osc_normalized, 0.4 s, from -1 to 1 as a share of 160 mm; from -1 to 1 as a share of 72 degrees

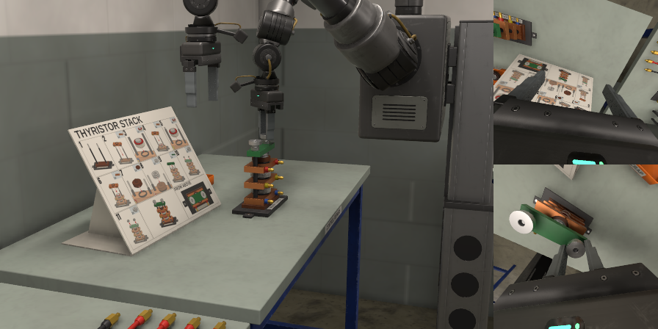R 413 -45 191, 0 0 -100, 67 -74 0, 33. L 449 312 328, 0 0 -100, 0 100 0, 110. Base. Camera -77 1575 487, 31 -92 -22, -95 -32 0

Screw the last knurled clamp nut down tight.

[-0.001, 0.006, -0.002, 0.000, 0.000, -0.647, 0.51, 0.000, 0.000, 0.000, 0.000, 0.000, 0.000, -1.00, 0.000, 0.000, 0.000]
